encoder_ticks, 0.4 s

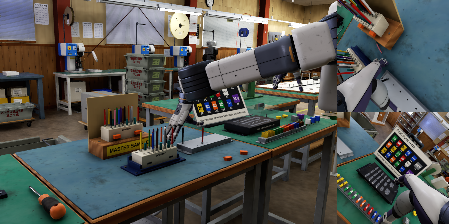R joints 10 138 -50 130 -36 3 155, 356 -471 209, 0 0 -100, 100 0 0, 96, tips 15 -12 123, 21 106 124, 4 106 125, -13 107 122, -28 104 102. L joints 70 10 -83 67 -117 92 -62, 588 8 39, -25 -38 -89, -41 -79 45, 96, tips 15 36 106, 21 -130 107, 4 -130 108, -12 -131 105, -31 -125 83. Torso joints 702. Base. Camera -24 963 372, 58 -79 -20, -80 -59 2
2157,3623,1479,3522,1633,2077,3813,96,15,-12,123,21,106,124,4,106,125,-13,107,122,-28,104,102,2850,2157,1103,2808,719,3099,1344,96,15,36,106,21,-130,107,4,-130,108,-12,-131,105,-31,-125,83,702,0,0,2048

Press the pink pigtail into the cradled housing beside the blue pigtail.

2157,3622,1478,3521,1633,2077,3813,96,15,-12,123,21,106,124,4,106,125,-13,107,122,-28,104,102,2874,2137,1080,2760,716,3136,1313,96,16,36,106,21,-129,108,4,-130,108,-12,-131,104,-31,-125,84,702,0,0,2048
